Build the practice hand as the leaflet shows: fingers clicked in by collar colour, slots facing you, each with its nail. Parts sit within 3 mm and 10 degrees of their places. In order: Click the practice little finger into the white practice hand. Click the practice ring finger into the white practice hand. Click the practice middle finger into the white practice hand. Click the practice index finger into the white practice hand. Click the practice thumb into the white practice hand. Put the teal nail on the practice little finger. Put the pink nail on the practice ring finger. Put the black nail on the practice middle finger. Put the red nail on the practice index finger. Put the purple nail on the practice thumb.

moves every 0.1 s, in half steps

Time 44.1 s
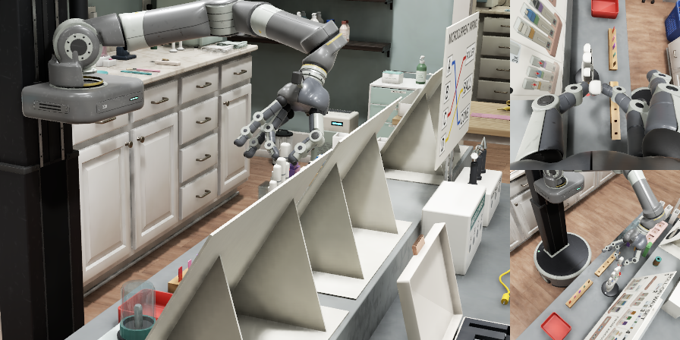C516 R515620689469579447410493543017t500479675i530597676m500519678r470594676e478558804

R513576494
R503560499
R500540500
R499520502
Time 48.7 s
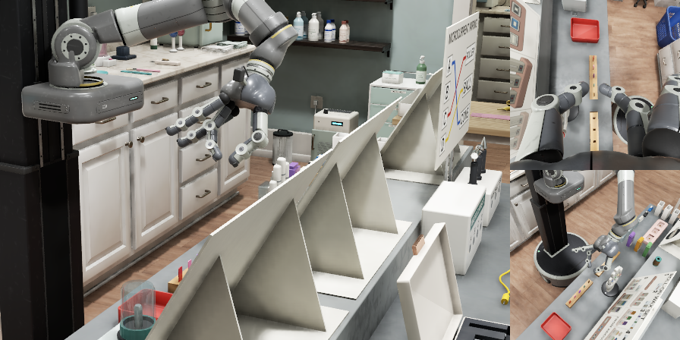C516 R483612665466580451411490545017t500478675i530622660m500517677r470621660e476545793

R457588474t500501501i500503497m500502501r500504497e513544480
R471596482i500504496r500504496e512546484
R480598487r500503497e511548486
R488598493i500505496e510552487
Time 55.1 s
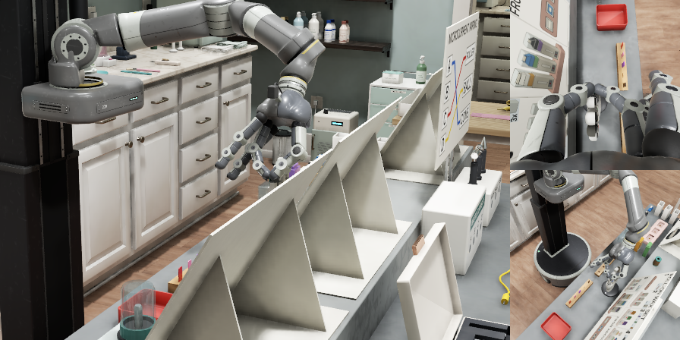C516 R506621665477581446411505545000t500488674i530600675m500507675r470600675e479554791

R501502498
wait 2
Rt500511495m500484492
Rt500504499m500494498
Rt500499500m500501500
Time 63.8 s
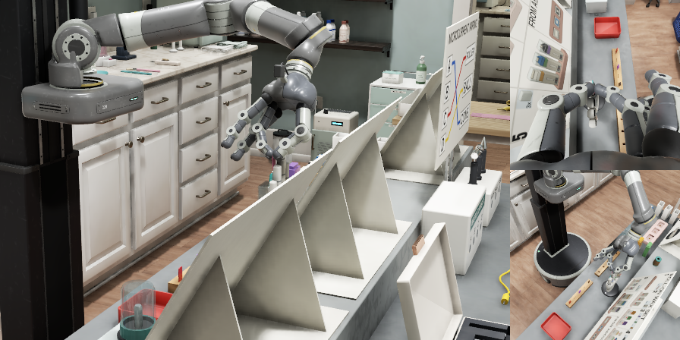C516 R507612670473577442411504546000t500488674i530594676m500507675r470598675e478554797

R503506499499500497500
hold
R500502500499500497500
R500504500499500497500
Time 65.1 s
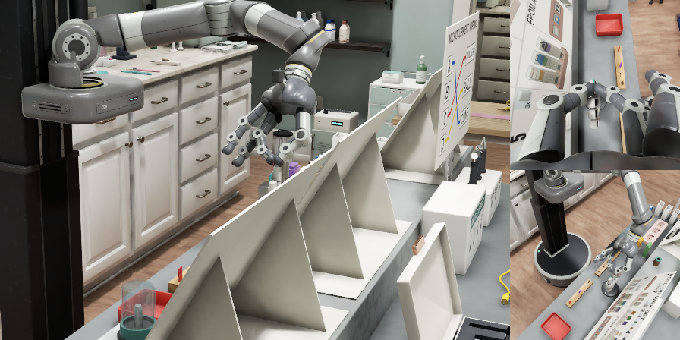C516 R508614670475577441411507546000t500488674i530594676m500507675r470597676e479555798

Rt500499500m500501500r500501500
Rt500498500m500502500r500501500
Rt500497500m500503500
Rt500496500m500503500
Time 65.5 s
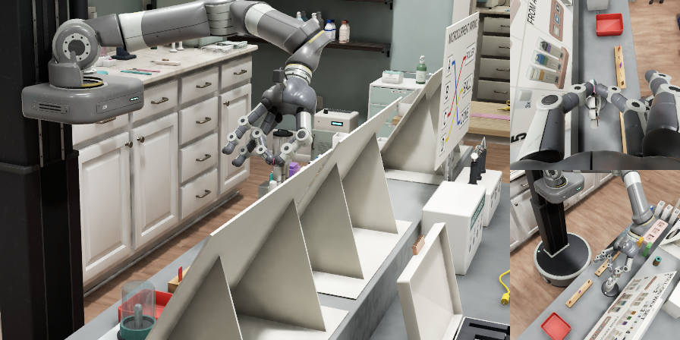C516 R508614670476577441411507546001t500486674i530594676m500510675r470598675e479555798

Ri500502499m500504500r500501499
Rt500497500i500513494m500505501r500511494
Rt500497501i500517491m500505502r500519488
Rt500497501i500520488m500505502r500520487
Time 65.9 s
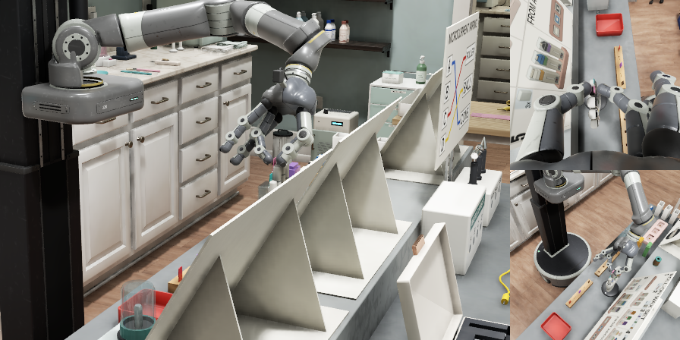C516 R508614670476577441411507546010t500482675i530605671m500515676r470608670e479555798

Rt500497501i500518488m500504502r500515489
Rr500509492
Ri500507494r500505495
Ri500503497m500501500r500504496
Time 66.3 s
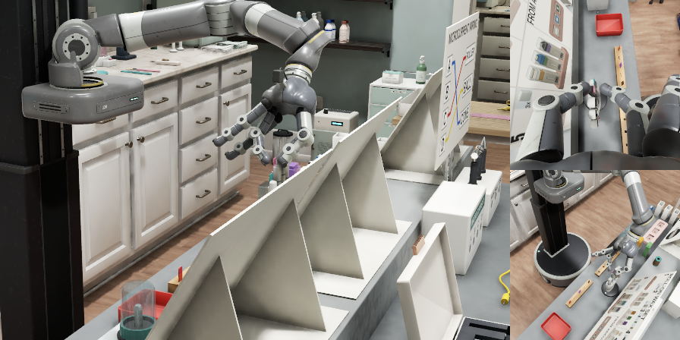C516 R508614670475577441411507546016t500479675i530622660m500519678r470620661e479555798

Ri500503497r500505496
R500498500
R500486500r500505496
R498470499i500505496r500502498
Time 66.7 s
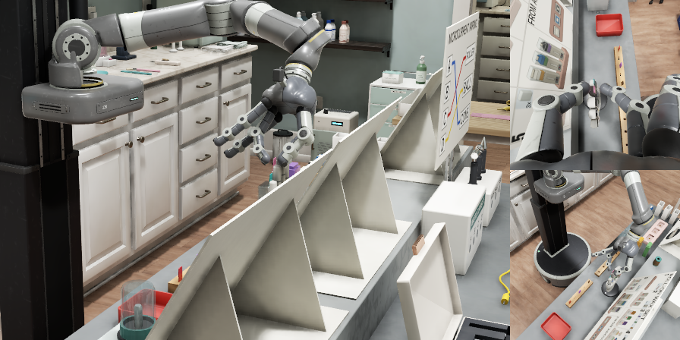C516 R508613670476577441411507546017t500479675i530621660m500519678r470624657e478554798

R488462500
R475462499i500503497
R452482498503500507500r500502498
R428510498505500515500
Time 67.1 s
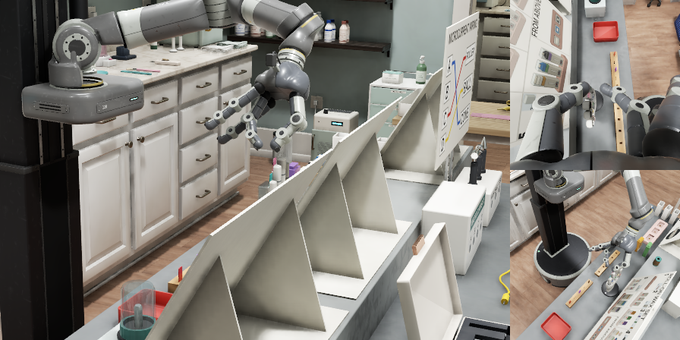C516 R502606670474577442411505546017t500479675i530625657m500519678r470623659e477549799

R418532496506500518500r500503497
R419546497507502516500
R433564499506502513500
R451582500504500509500
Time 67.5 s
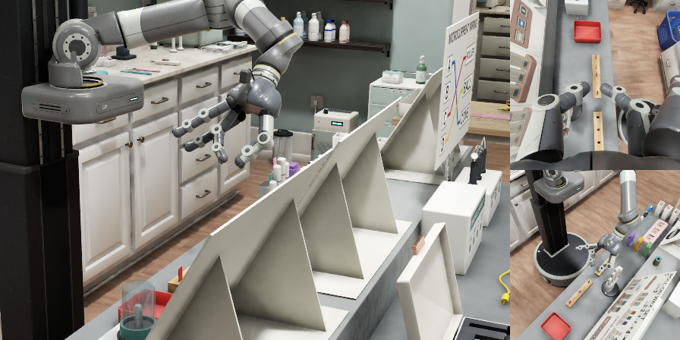C516 R485617670465576446411492546017t500479675i530625657m500519678r470622659e477551800

R467592501501500506500
R477594500
R484594499
R491590499
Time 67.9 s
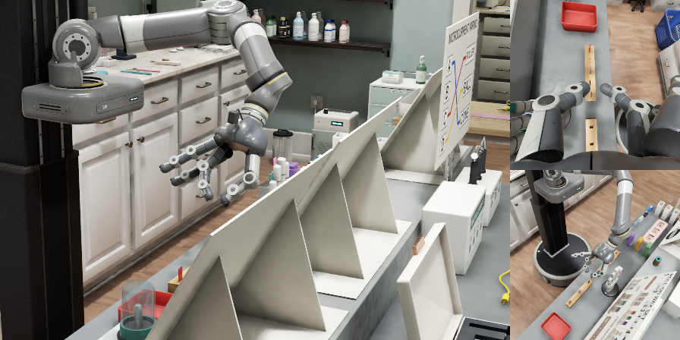C516 R479638670463576446412490546017t500479675i530625657m500519678r470622659e480562800

R496580500500500500500
R499566502
R502548501
R500532500
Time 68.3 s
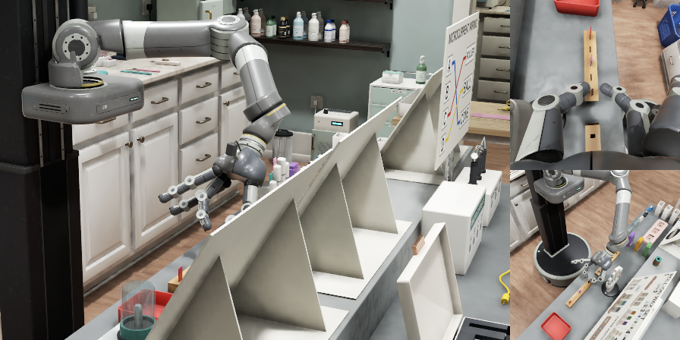C516 R478653670463576446412489546017t500479675i530625657m500519678r470622659e481571798

R498516499
hold
hold
hold
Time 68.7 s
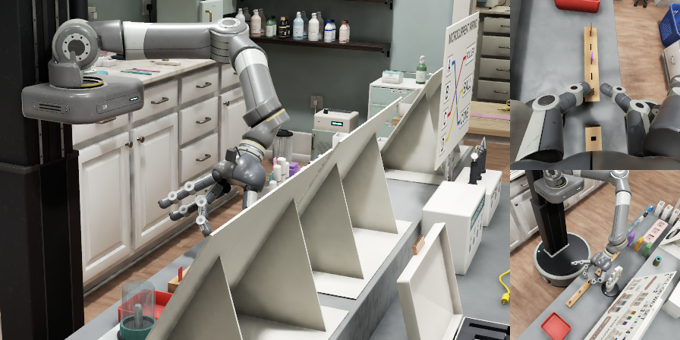C516 R478655669463576446412490546017t500479675i530625657m500519678r470622659e481572798

R502510501m500499500r500502498
R501520503t500504498i500497502m500492497r500501499
R500524500t500502500i500500501m500497500r500503497
R500520500t500504499i500499501m500494498r500502498
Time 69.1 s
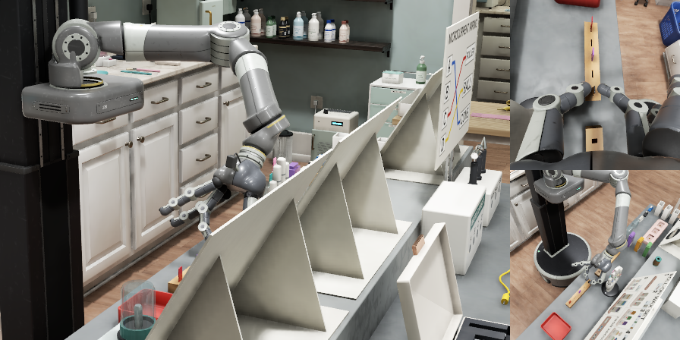C516 R478659670463576446412490546011t500481675i530623658m500515677r470621660e481574798

R500512500t500509497i500496504m500487495r500499500
Rt500499501i500501499m500501501r500504497
Rt500504499i500498502m500494498r500503498
Rt500507498i500493506m500490496r500499500
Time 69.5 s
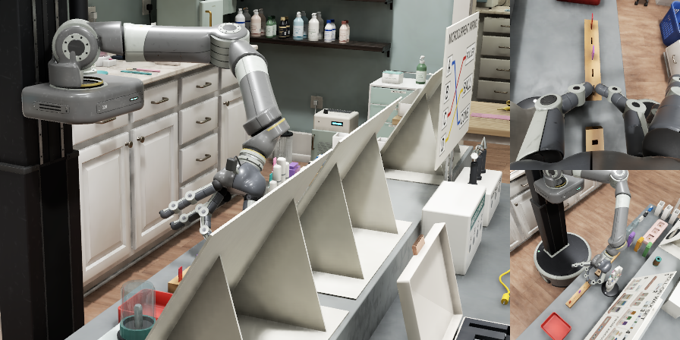C516 R478660670463576446412490546001t500485674i530622659m500509675r470621660e481575797

Rt500515494i500492506m500478490r500494505
Rt500514494i500492506m500481491r500492506
Rt500514494i500492506m500480490r500492506
Rt500514494i500492505r500492506
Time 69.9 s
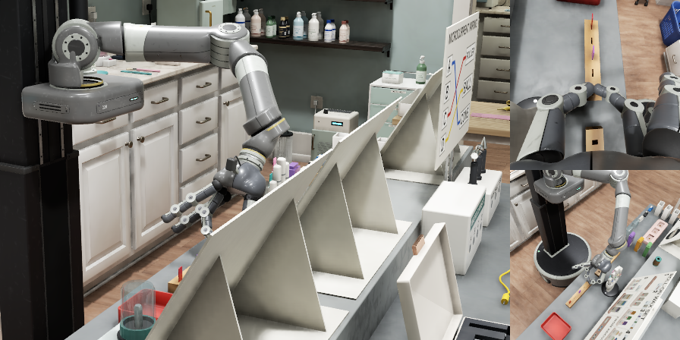C516 R478660670463576446412490546000t500487674i530612667m500506675r470612667e481575797

Ri500492505r500492505
Rt500514494i500494504m500480490
Ri500493504r500497502
Rm500479490r500496502
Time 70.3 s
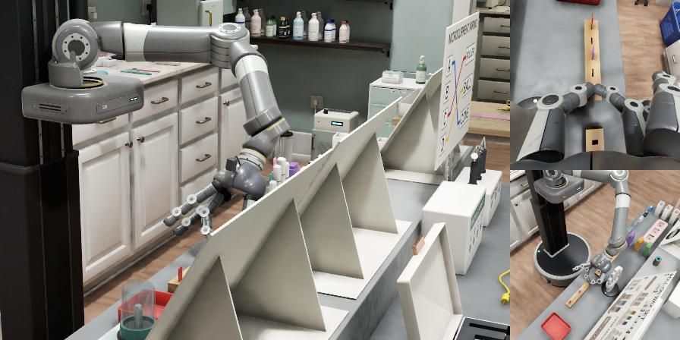C516 R478660670463576446412490546000t500487674i530603673m500507675r470606671e481575797

R498498499i500497501
R498484499i500497501r500497501
R500468500t500515493i500497501m500479489r500497501
R502452501i500496502r500496502
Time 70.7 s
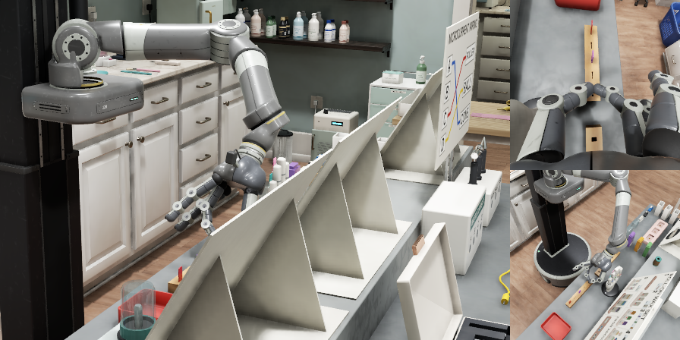C516 R478656670463576446412490546000t500487674i530599675m500506675r470601673e481573798

R502438501i500496502r500495502
R503420502
R506408501r500496501
R512402503
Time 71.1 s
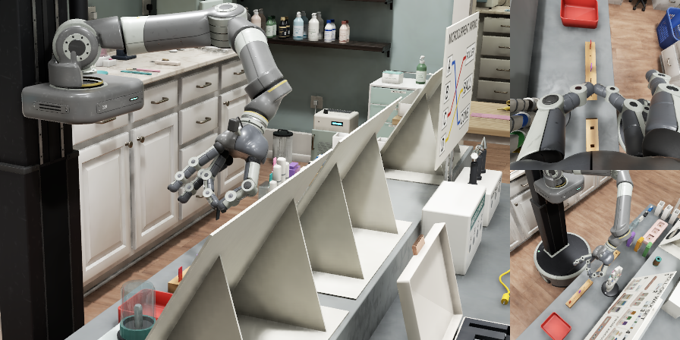C516 R480636670464576446412490546000t500487674i530595676m500506675r470595676e480563800

R520402503
R527404505500500500500
R537408509498500496500
R550416510495502492500
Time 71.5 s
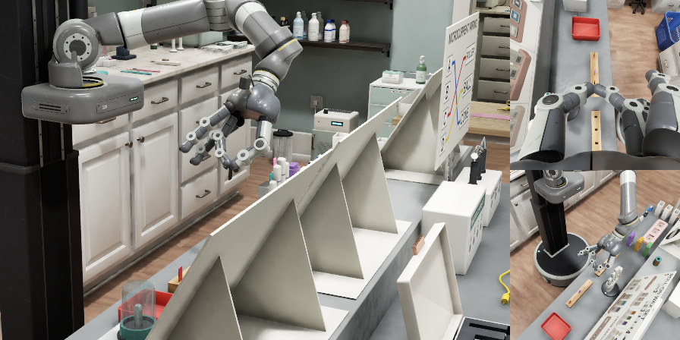C516 R487615672466576445411493546000t500487674i530595676m500506675r470594676e478552802

R563424513496502491500
R572434513496500491500
R575446516495500490500
R569470514496500491500
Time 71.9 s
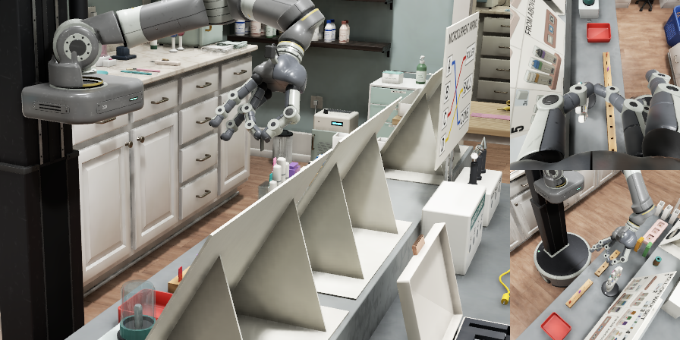C516 R503602675471577443411501546000t500487674i530595676m500506675r470594676e476548802

R555492510498500492500
R530514504
R509524501
R500516500
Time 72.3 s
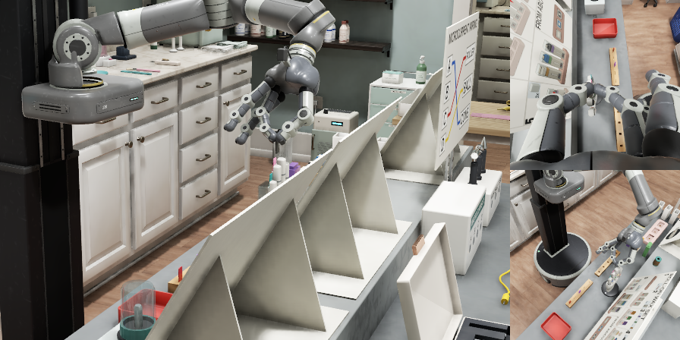C516 R509604676473577442412504546000t500487674i530595676m500506675r470594676e477550801

hold
hold
R499510502498498499500
R500518500
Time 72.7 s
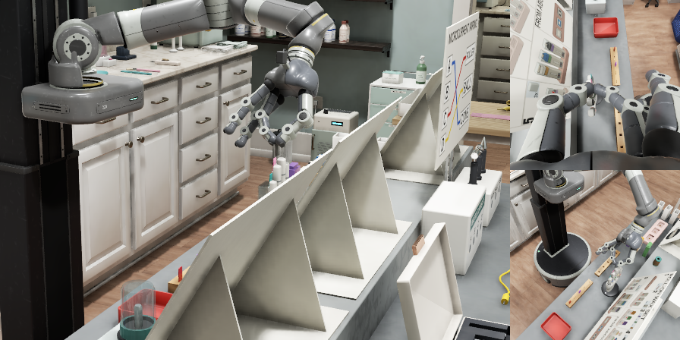C516 R508606676474577442411504546000t500487674i530595676m500506675r470594676e477551802

R503516499
R504514498
R504512498
R504510498
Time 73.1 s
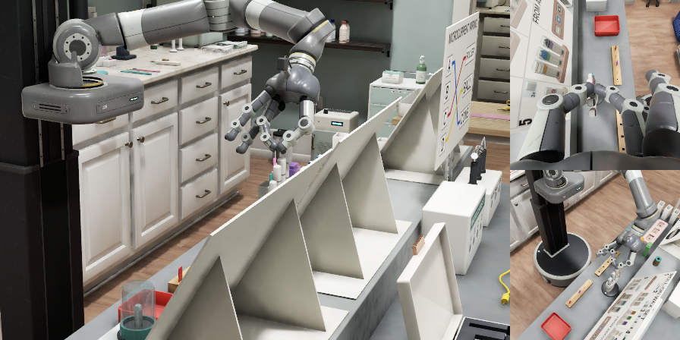C516 R509609676474577442411504546000t500487674i530595676m500506675r470594676e478553802

R503508499
R503508499
R503504499499500497500
R501502498
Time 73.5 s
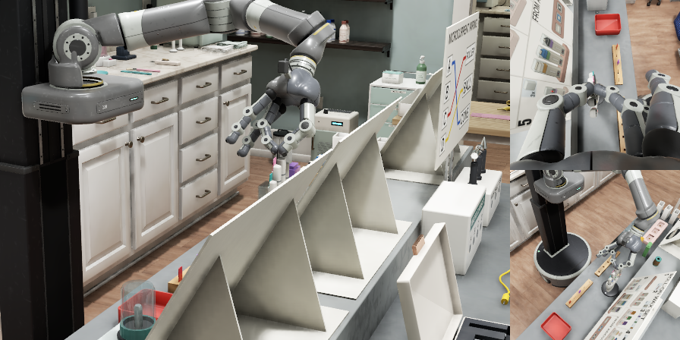C516 R510610676474577441411505546000t500487674i530595676m500506675r470594676e478553801

R500502500498500496500
R501504498
R503506499
R501508498
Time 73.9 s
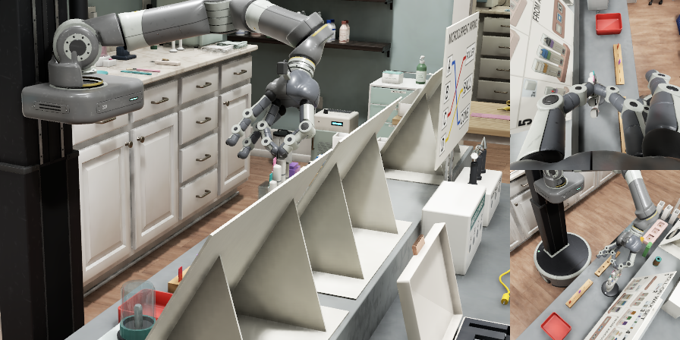C516 R510611676475577441411507546000t500487674i530595676m500506675r470594676e478554802

hold
R500502500
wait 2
Rt500508497m500489495
Rt500499500m500499500
